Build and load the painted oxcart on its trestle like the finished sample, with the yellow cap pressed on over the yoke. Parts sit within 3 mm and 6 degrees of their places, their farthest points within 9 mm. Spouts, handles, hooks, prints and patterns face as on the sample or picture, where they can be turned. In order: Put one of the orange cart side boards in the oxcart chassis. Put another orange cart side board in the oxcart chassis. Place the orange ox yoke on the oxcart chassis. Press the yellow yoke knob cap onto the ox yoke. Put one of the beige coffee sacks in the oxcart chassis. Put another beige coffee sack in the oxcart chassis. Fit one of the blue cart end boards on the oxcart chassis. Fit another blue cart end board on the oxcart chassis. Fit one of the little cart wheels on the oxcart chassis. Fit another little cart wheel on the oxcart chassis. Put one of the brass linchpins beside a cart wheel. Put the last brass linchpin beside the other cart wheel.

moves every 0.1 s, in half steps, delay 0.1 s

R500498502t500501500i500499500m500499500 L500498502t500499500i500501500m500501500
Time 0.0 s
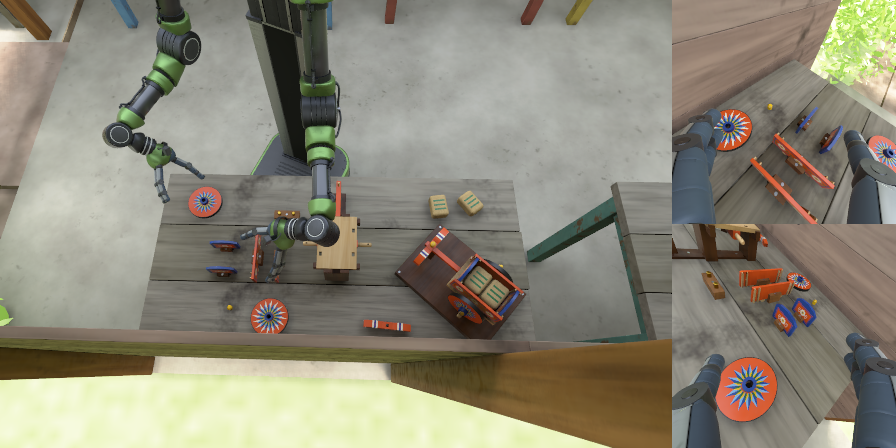C570 R370782388550556434446461426126t500425646i512574647m488574647e374731487 L438770324432561460443490582126t500575645i512426647m488426647e485724418

R496488502498500502500t500509500i500491500m500491500 L510494504498498498500t500491500i500509500m500509500
R490474502496500506500t500512500i500488500m500488500 L524488507498496494500t500488500i500512500m500512500
R478444503490502516500t500511499i500489499m500489499 L552478517494490488500t500489500i500511500m500511500
R468412503487504526500t500510499i500490499m500490499 L585466526492484480500t500489500i500511500m500511500
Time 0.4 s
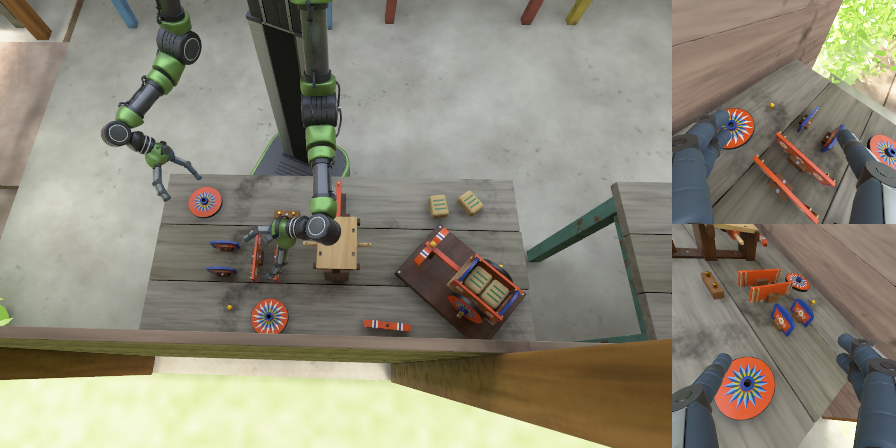C570 R369780388549556433446459426111t500435646i512563647m488563647e374731487 L441769325433562459442491581112t500565646i512436647m488436647e485725419

R462384501479508537500t500511500i500489500m500489500 L609458535489478474500t500489500i500511500m500511500
R460368501475510545500t500512500i500488500m500488500 L623452543487476470500t500489500i500511500m500511500
R458362501469514551500t500512500i500488500m500488500 L629452547487474468500t500489500i500511500m500511500
R454360503465516555500t500501500i500499500m500499500 L631452549487472466500t500497500i500502500m500502500
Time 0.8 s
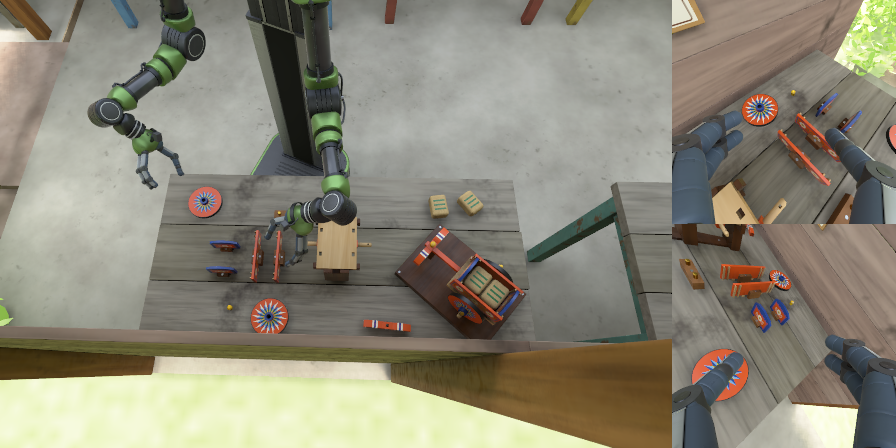C570 R363762387534557425454441434084t500449645i512550647m488550647e377732492 L458763330447567448433505574086t500552646i512449647m488449647e487729430

R452362507461520555500t500508500i500494500m500494500 L631454549485472466500t500488500i500509500m500509500
R448366511461520555500t500505500 L629454551485472464500t500498500i500502500m500502500
R454384513465520547500i500495500m500495500 L629456551485470464500t500489499i500509500m500509500
R464410511471516537500t500507500i500495500m500495500 L629456553485470462500t500502500i500499500m500499500
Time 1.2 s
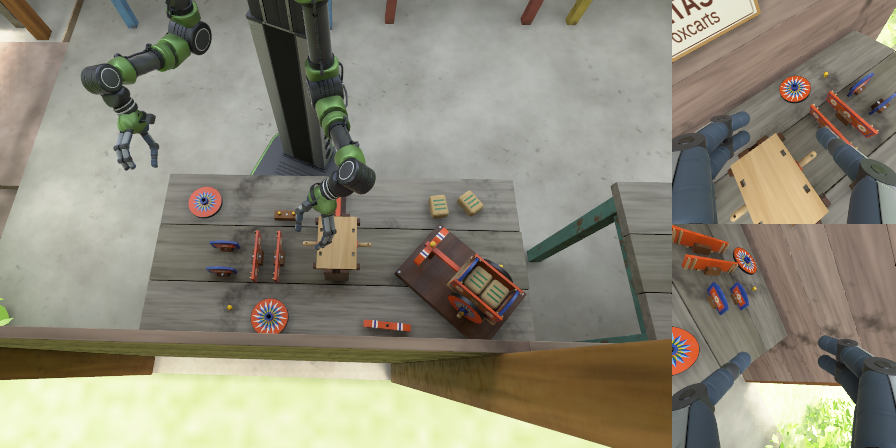C570 R354741388510547412470418452071t500456645i512544647m488544647e380733498 L480756337469571436425523562071t500544646i512456647m488456647e488732442

R476442509481512524500t500515498i500489499m500489499 L629458555485468460500t500503500
R486468504t500499500i500499500m500499500 L629458555485468460500t500505500
Ri500503500m500503500 L629458553483466460500
Rt500492501 L627458553483466458500
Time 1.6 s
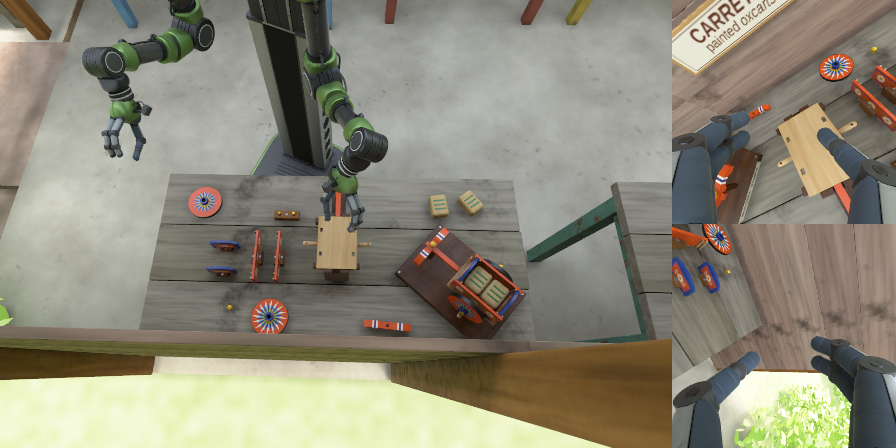C570 R350731388499539408479410463058t500462645i512538646m488538646e382733502 L501749345496568427423544546073t500545646i512455647m488455647e486733452

R500498502498500500500 L627456553483466456500
L627456553483464456500
L629454553481464454500
L627452551481462454500
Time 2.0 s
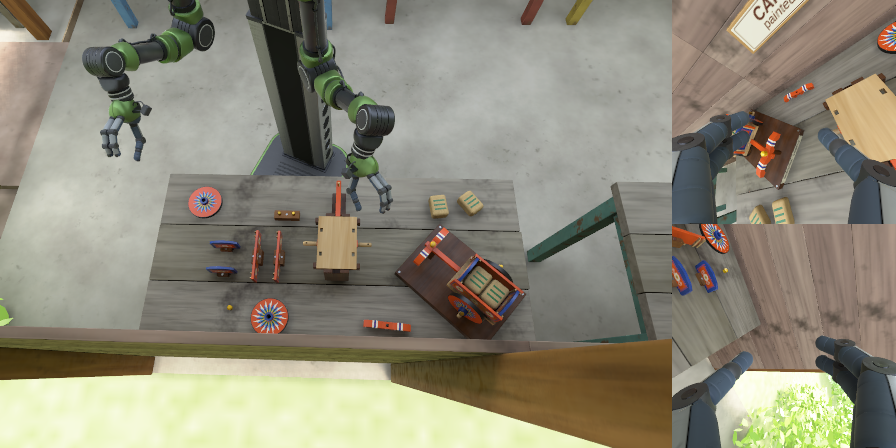C570 R350731388498538407479409463067t500457646i512542646m488542646e382733502 L522742353525559423428565526074t500546646i512455647m488455647e483733460

L627448549481462452500
L625446547481462452500
L625442545481462452500
L625438543481462452500
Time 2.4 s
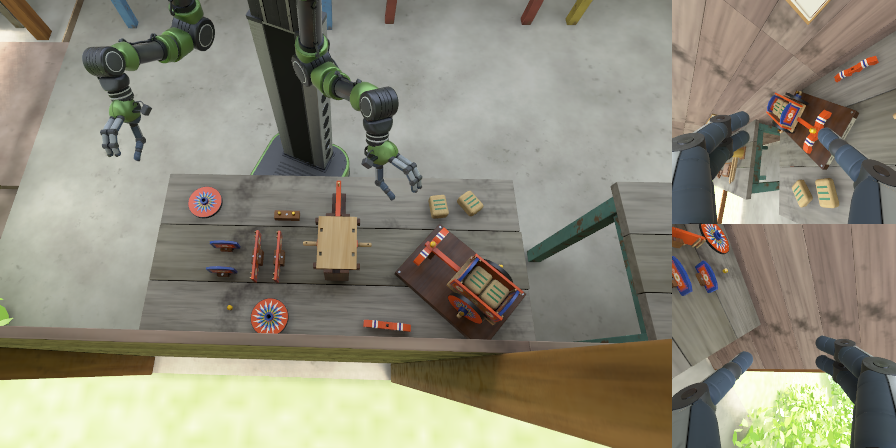C570 R350731388498538407479409463068t500457646i512542646m488542646e382733502 L543734361554541426444583505074t500546646i512455647m488455647e479732465

L621436541481462454500
L617432539481464454500
L601438534483468460500
L579450526487476470500
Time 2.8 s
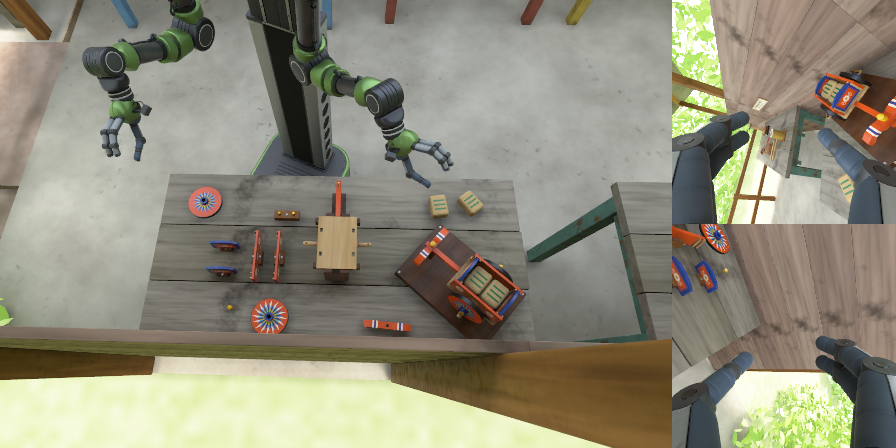C570 R350731388498538407479409463068t500457646i512542646m488542646e382733502 L563723368575518436467593487074t500546646i512455647m488455647e477732466

L550468517492484480500
L528482509
hold
hold
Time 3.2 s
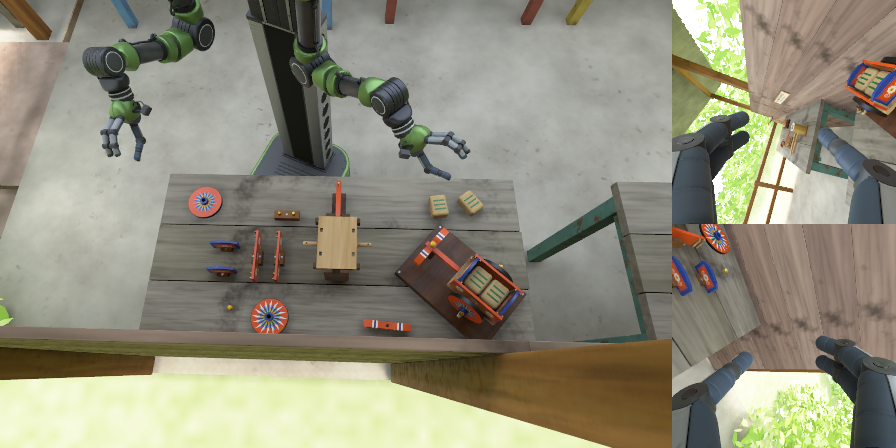C570 R350731388498538407479409463068t500457646i512542646m488542646e382733502 L571718370582506443479596480074t500546646i512455647m488455647e477732465

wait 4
R500498504 L500498504
R500498506
L500498506
hold
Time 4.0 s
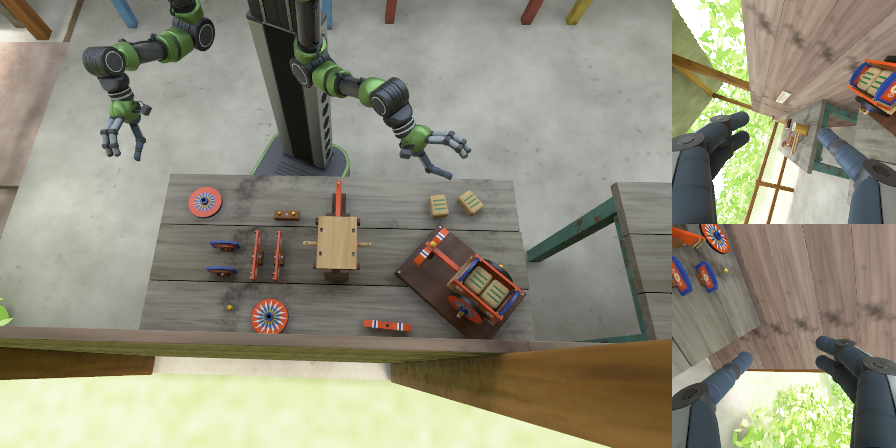C570 R350731388498538407479409463068t500457646i512542646m488542646e382733502 L572718370582506443479596480074t500546646i512455647m488455647e477732465

hold
hold
hold
B501503502
B503510506
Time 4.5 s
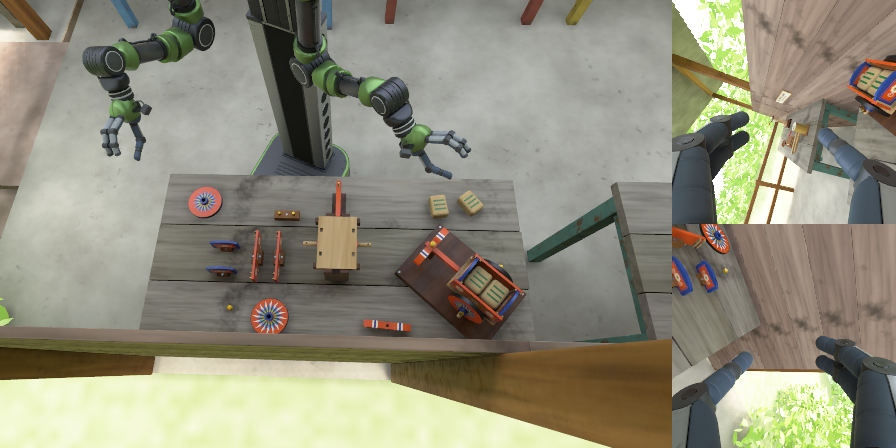C570 R350731389498538407479409463068t500457646i512542646m488542646e383733502 L572718371582506443479596480074t500546646i512455647m488455647e477732465

B506519513
B510529519
B513538525
B514546530
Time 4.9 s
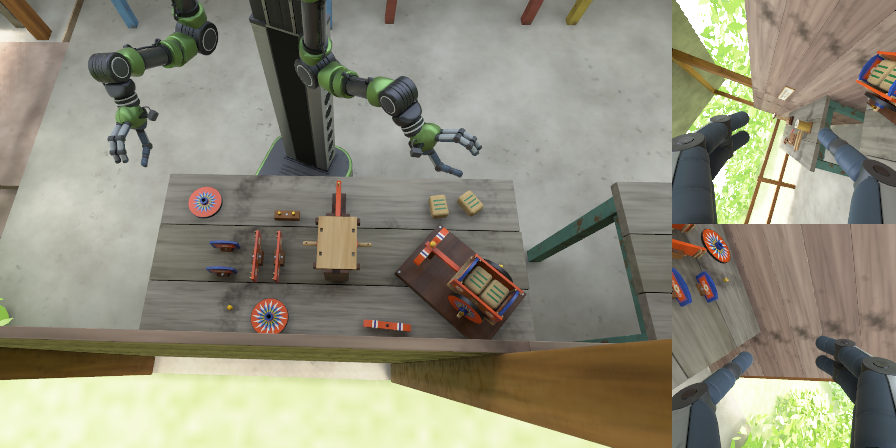C570 R359731381502537407480409463068t500457646i512542646m488542646e388733495 L581717371584505446480596479074t500546646i512455647m488455647e484732461

B516552535
B517557538
B518560540
B519562541
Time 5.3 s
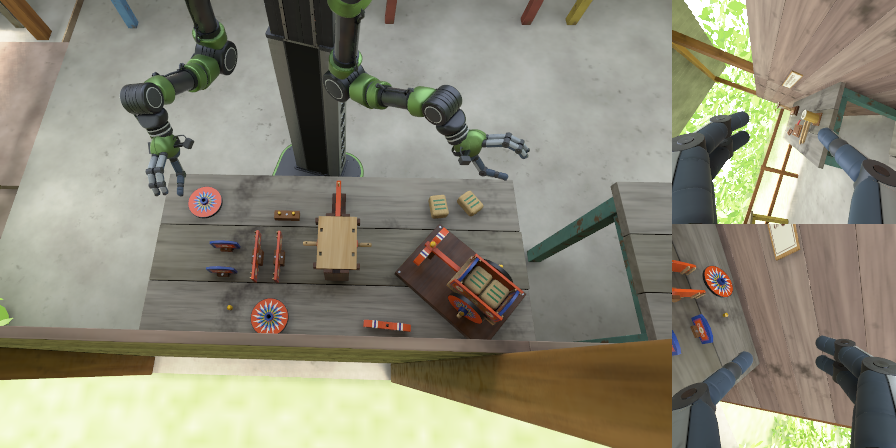C570 R390731357511538408484409461068t500457646i512542646m488542646e407733474 L612718369589506455482596478074t500546646i512455647m488455647e506732450

B519563542
B518562541
B518559540
B517555537
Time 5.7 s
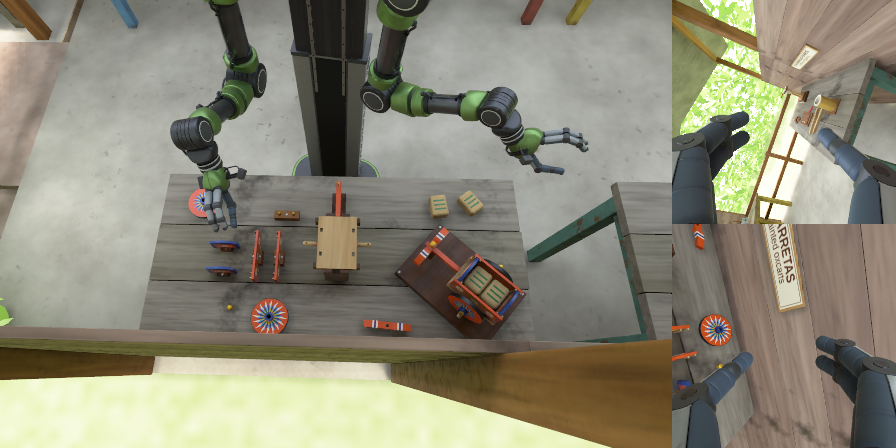C570 R431731333523538410489409459068t500457646i512542646m488542646e432733451 L649718374594506466485596475074t500546646i512455647m488455647e533732440

B515550533
B513543528
B511534523
B509525518
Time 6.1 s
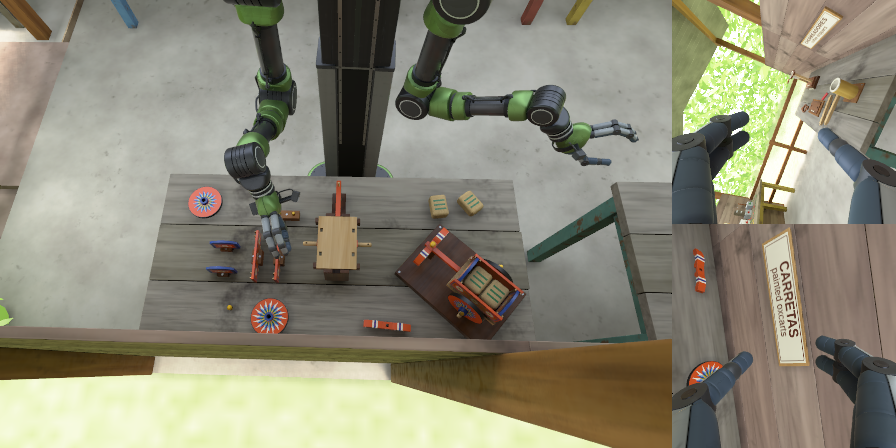C570 R466731317532538413494409458068t500457646i512542646m488542646e455733435 L680718381597506476487596474074t500546646i512455647m488455647e556732435

B506516511
B502507505
hold
hold
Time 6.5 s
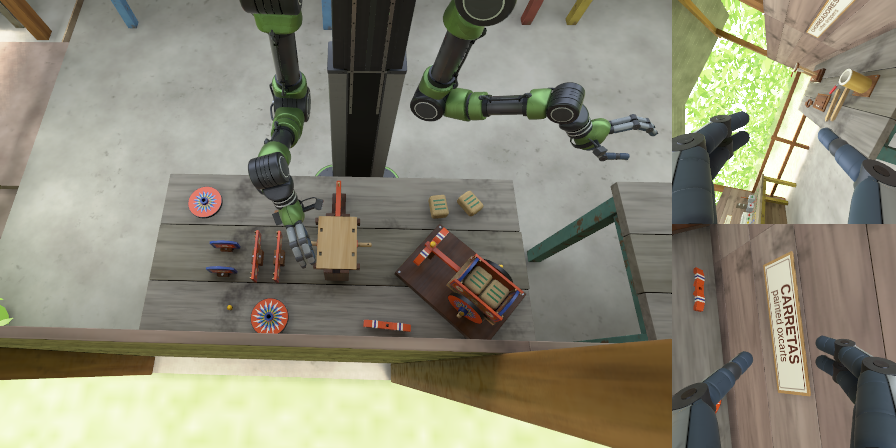C570 R479731313535538414495409458068t500457646i512542646m488542646e463733430 L690718384598506480489596474074t500546646i512455647m488455647e565732433

L498498504
hold
hold
hold
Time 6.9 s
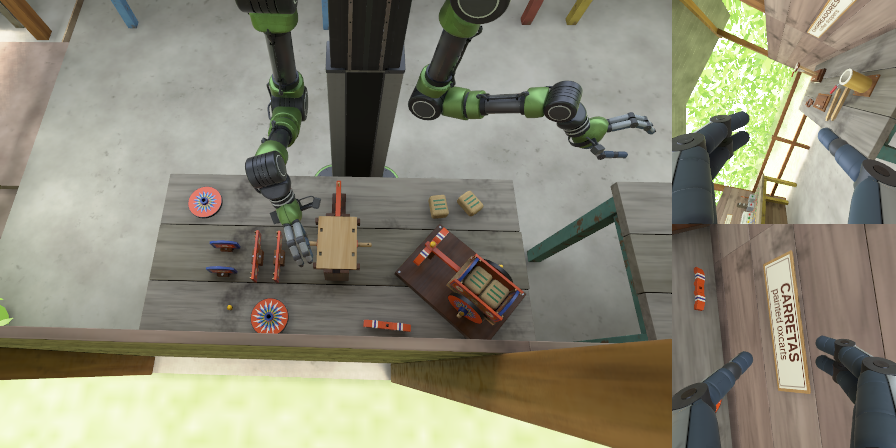C570 R478731313535538414495409458068t500457646i512542646m488542646e463733430 L688717385598506480489596473074t500546646i512455647m488455647e565732433

hold
hold
hold
R498502504 L496500504
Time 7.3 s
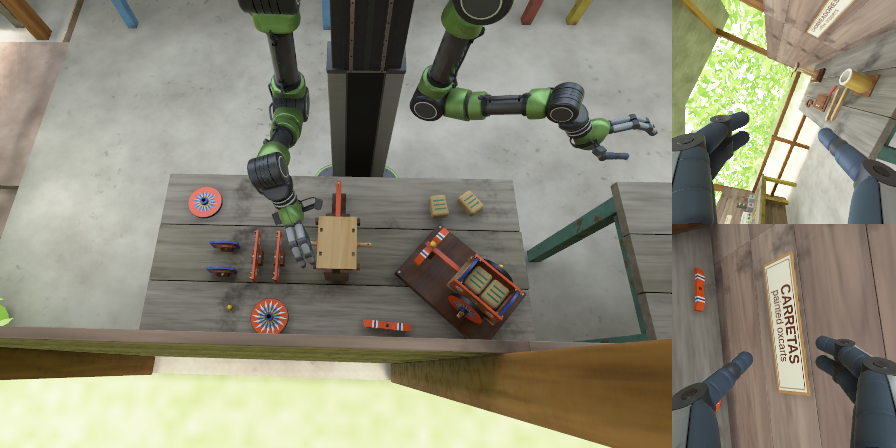C570 R479731313535538414495409458068t500457646i512542646m488542646e463733430 L689718384598506480489596474074t500546646i512455647m488455647e565732433

R498512502e500514500 L498512502e500514500
R500530502e500532498 L500530502e500532500
R500548502e500548500 L500550502e500548500
R500562502e500556504 L500564502e496554502
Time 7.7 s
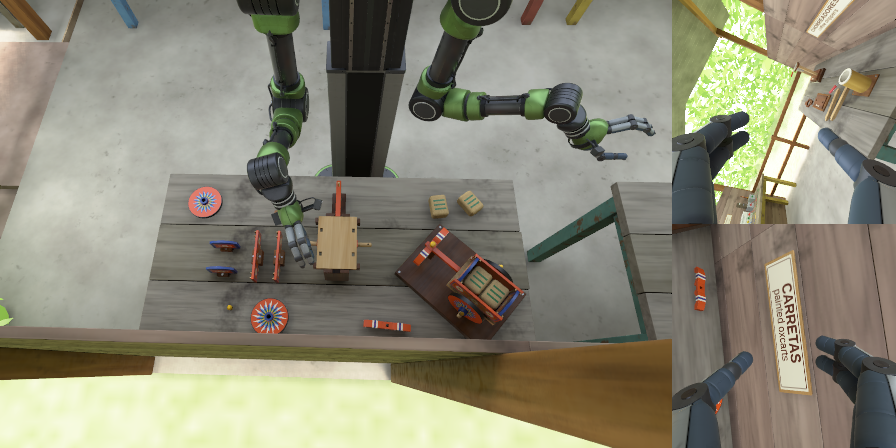C570 R478733313535538414495409458068t500457646i512542646m488542646e463735430 L689719384598506480489596473074t500546646i512455647m488455647e565734433

R500564502e500556504 L500564502e496556502
R498562502e500556504 L498562502e498556502
R498558502e500556502 L498558504e498556500
R498554504e500556500 L498554504e500556500
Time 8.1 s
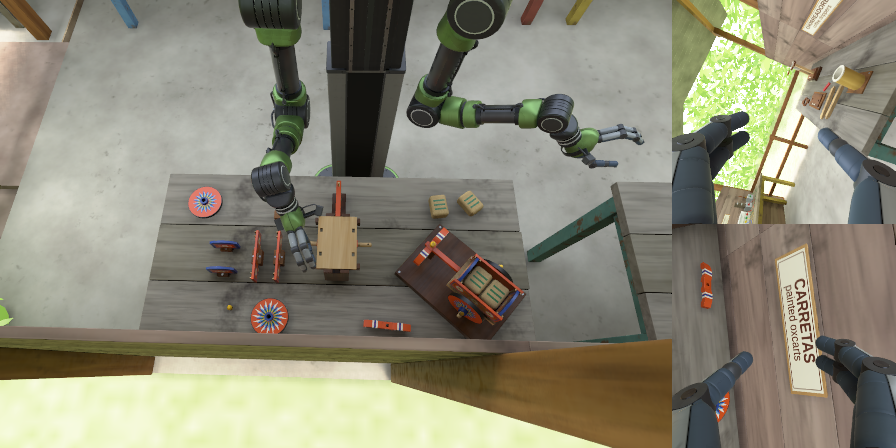C570 R478743313535538414495409458068t500457646i512542646m488542646e463743431 L689730384598506480489596473074t500546646i512455647m488455647e564743434

R500556504e500556500 L500556504e500556500
R500550502e500556498 L500550502e502556498
R500540502e500554494 L500538502e506554498
hold
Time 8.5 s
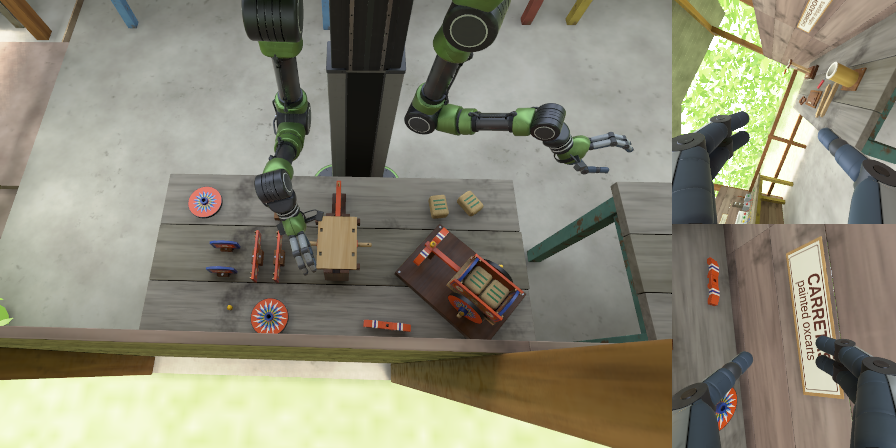C570 R478752313535538414495409458068t500457646i512542646m488542646e463752431 L689739384598506480489596474074t500546646i512455647m488455647e564752434

L498508502
hold
hold
R494504510504506496500t500502500i500498500m500498500
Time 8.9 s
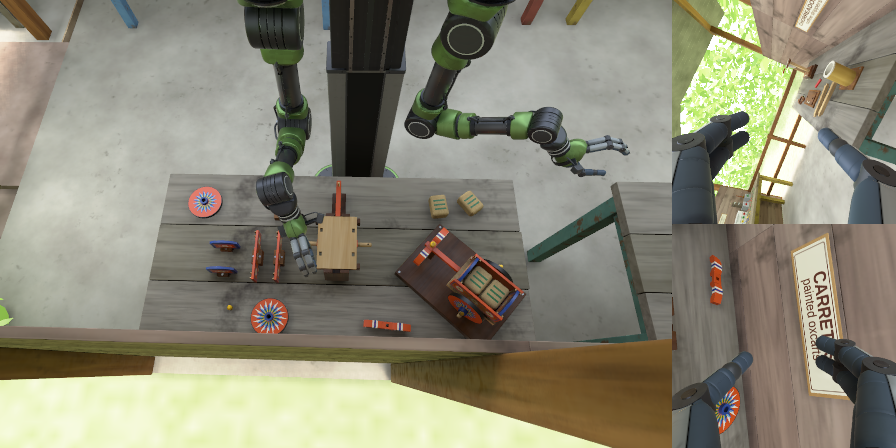C570 R478755313535538414495409458068t500457646i512542646m488542646e463757430 L689741384598506480489596474074t500546646i512455647m488455647e565756433

R488512516510514492500t500510500i500490500m500490500
R481524528518528482500t500512500i500488500m500488500
R471534539525540475500t500512500i500488500m500488500
R465546545533550469500t500513500i500488500m500488500
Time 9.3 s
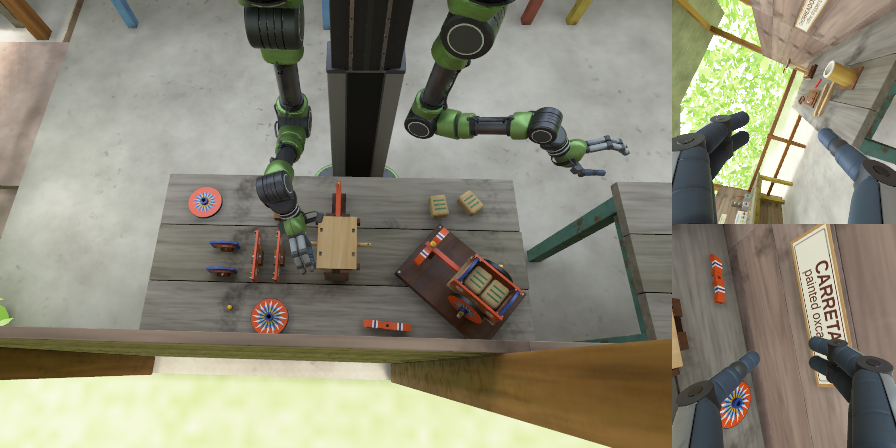C570 R476757316530541414486413454049t500467646i512533646m488533646e463757432 L689742384598506480489596474074t500546646i512455647m488455647e565756433

R459554545535554467500t500512500i500488500m500488500
R457562541537556465500t500504499i500497500m500497500
R457566537537558463500t500511496i500491498m500491498
R455568533539558463500t500502500i500499500m500499500
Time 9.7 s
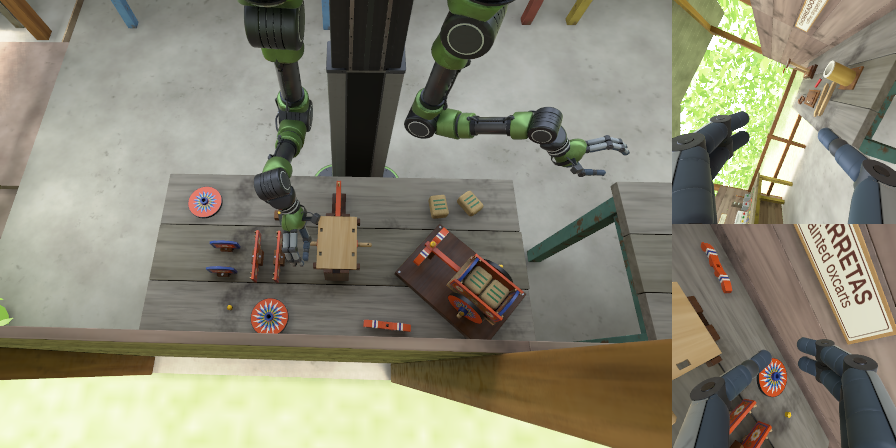C570 R470766322513554417456428447028t500478645i512523646m488523646e464757438 L689742384598506480489596473074t500546646i512455647m488455647e565756433

R455570529539558463500t500509497i500493498m500493498
R453572527539558463500t500498502i500499501m500499501
R451572527539558465500t500503500i500497500m500497500
R451572529539558465500t500496502i500502501m500502501
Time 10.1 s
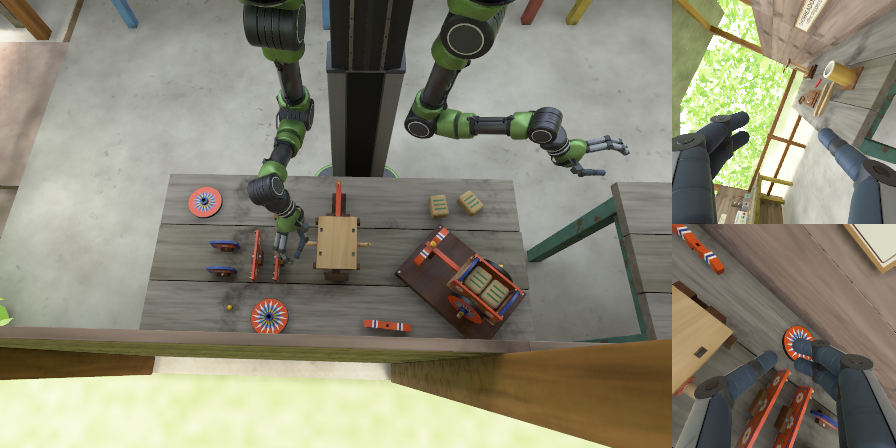C570 R462778327500570428427451453017t500483644i512518646m488518646e465757439 L689742384598506480489596474074t500546646i512455647m488455647e565756433

R449572531537558465500i500501501m500501501
R449570535537558463500
R449570539537558463500
R449568545537556465500
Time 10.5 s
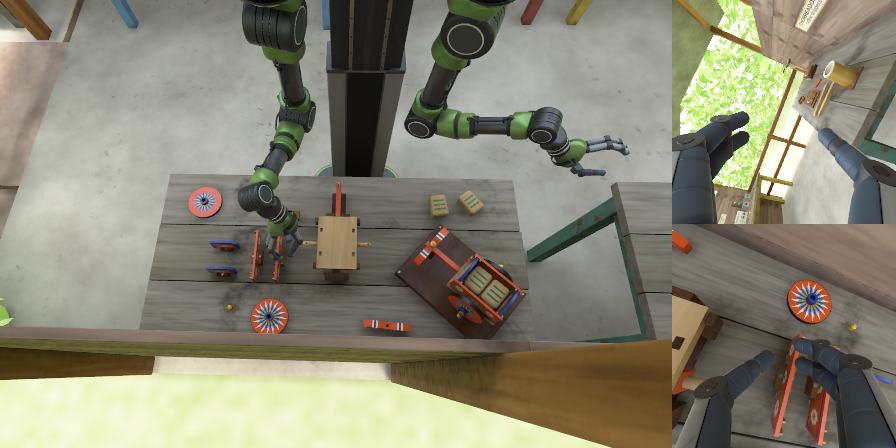C570 R454790332495584446407476472021t500481646i512519647m488519647e465757438 L689742384598506480489596474074t500546646i512455647m488455647e565756433

R453564547535554467500
R463554541529544473500
R473540533522534479500
R484524520
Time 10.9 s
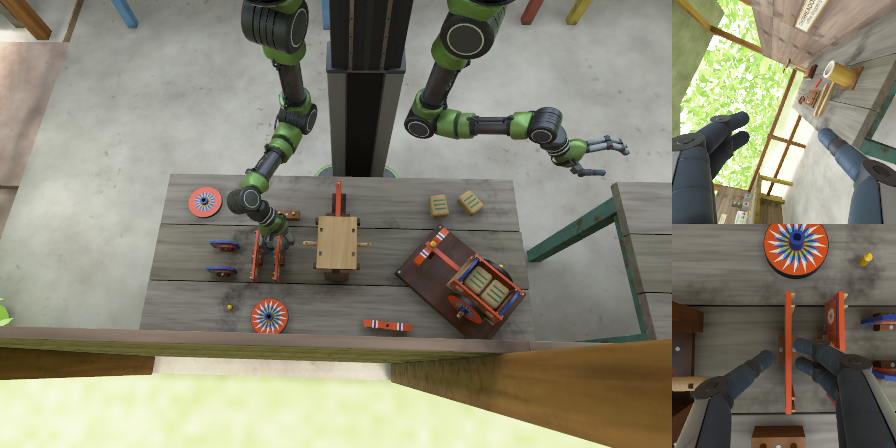C570 R447800339498593463400497497021t500481646i512519647m488519647e465757437 L689742384598506480489596474074t500546646i512455647m488455647e565756433

hold
hold
R498500504
hold
hold
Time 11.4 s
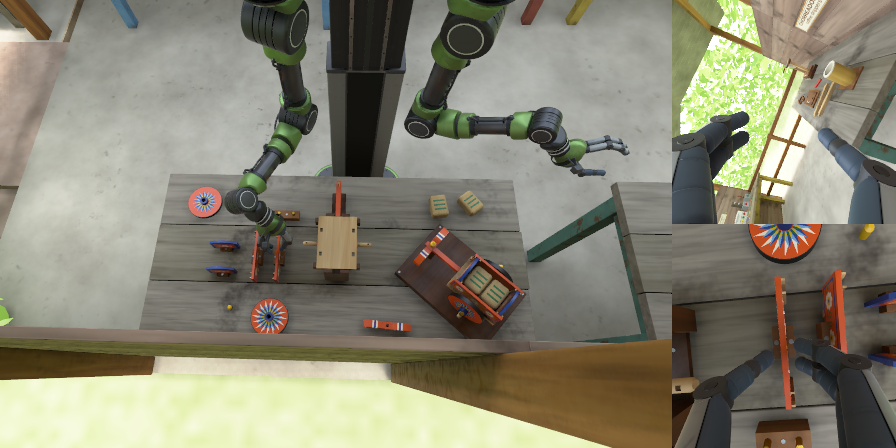C570 R445802341499594467400500503021t500481646i512519647m488519647e466757437 L689742384598506480489596474074t500546646i512455647m488455647e565756433

R500508498502500500500
R500518496
R500532492
R500540488
R500538488
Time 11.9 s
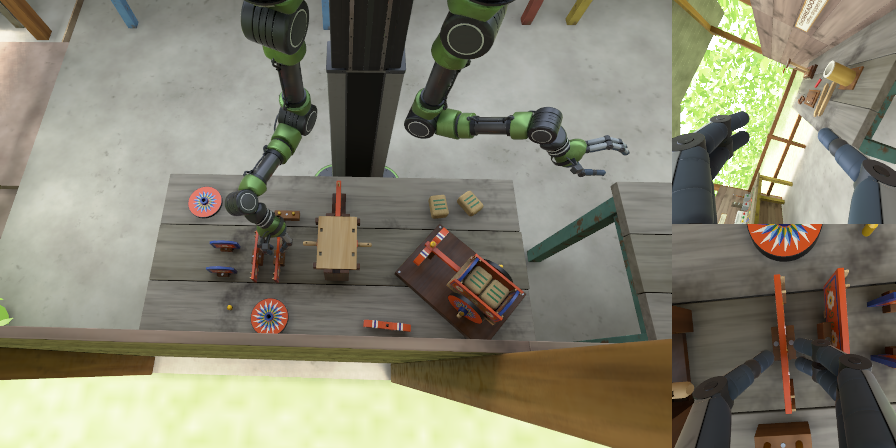C570 R445805340499595468400500503021t500481646i512519647m488519647e465757436 L689742384598506480489596473074t500546646i512455647m488455647e565756433

R500532490
R500520494
hold
hold
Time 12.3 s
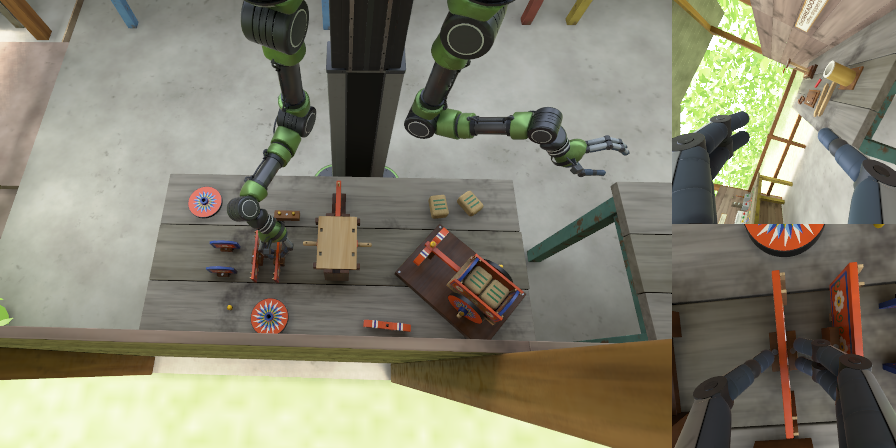C570 R445810338499595468400500503021t500481646i512519647m488519647e464757435 L689742384598506480489596474074t500546646i512455647m488455647e565756433

hold
hold
R500502502t500505500i500494500m500494500
R500504500498500500500
R500504500t500505500i500494500m500494500
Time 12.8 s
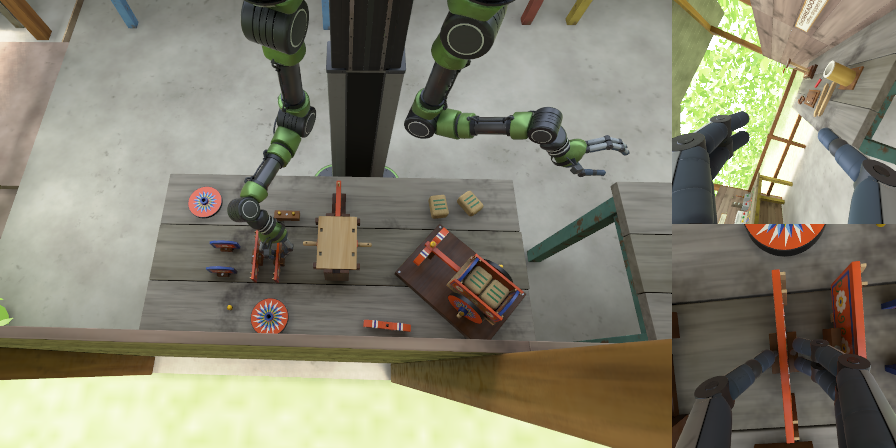C570 R445811338499595468400500503016t500483646i512516647m488516647e464757435 L689742384598506480489596474074t500546646i512455647m488455647e565756433

Rt500505500i500494500m500494500
Rt500505500i500494500m500494500
Rt500505500i500494500m500494500
Rt500501499i500498499m500498499
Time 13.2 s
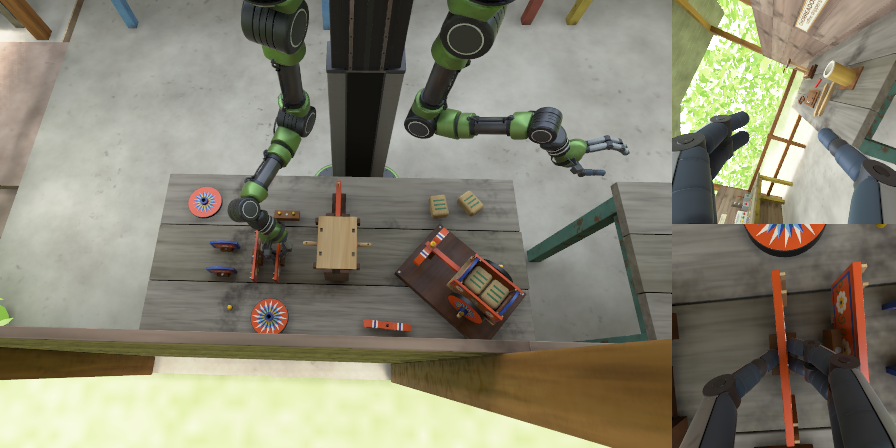C570 R445811338499594467400500503006t500488646i512510648m488510647e464757435 L689742384598506480489596473074t500546646i512455647m488455647e565756433

Rt500510495i500492496m500492496
Rt500518490i500486493m500486493
R500498502t500524486i500481490m500481490
R500484502t500521489i500483492m500483492
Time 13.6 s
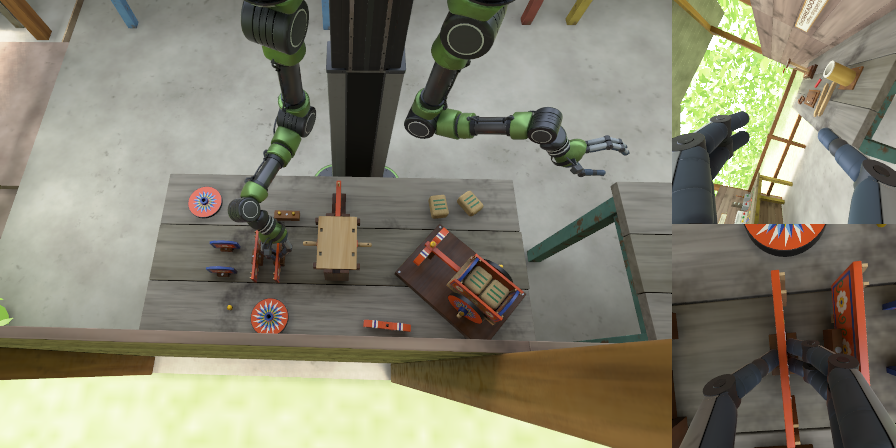C570 R445812338499595467400500503002t500489645i512509647m488509646e464757435 L689742384598506480489596474074t500546646i512455647m488455647e565756433

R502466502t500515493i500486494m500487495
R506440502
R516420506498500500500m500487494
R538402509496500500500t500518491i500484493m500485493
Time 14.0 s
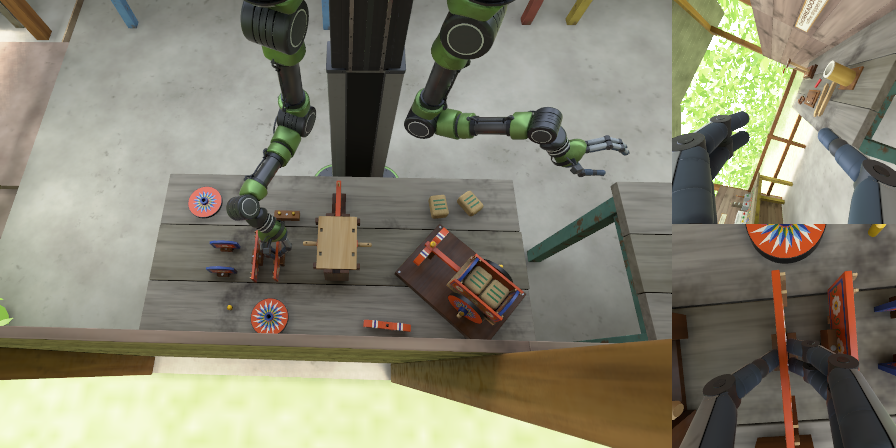C570 R446806338499595467400500503002t500490645i512509647m488509647e465757435 L689742384598506480489596474074t500546646i512455647m488455647e565756433

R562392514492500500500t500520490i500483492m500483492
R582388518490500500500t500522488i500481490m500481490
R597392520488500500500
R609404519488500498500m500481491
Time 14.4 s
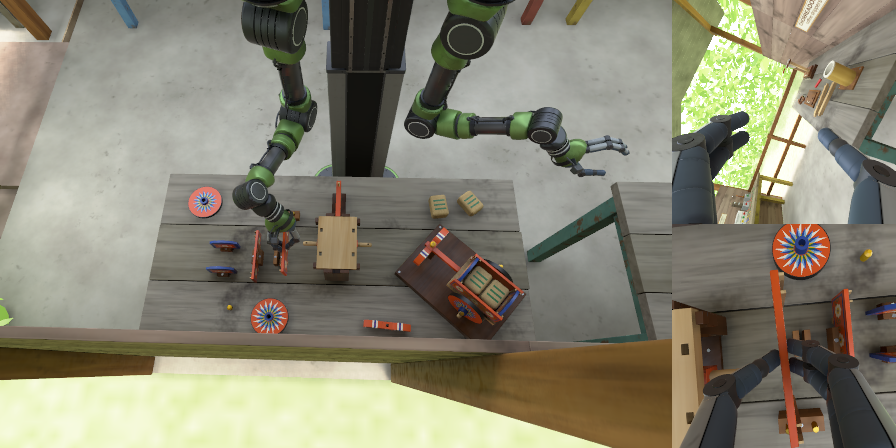C570 R456789340498593464400499503002t500490644i512509647m488509646e466757439 L689742384598506480489596474074t500546646i512455647m488455647e565756433

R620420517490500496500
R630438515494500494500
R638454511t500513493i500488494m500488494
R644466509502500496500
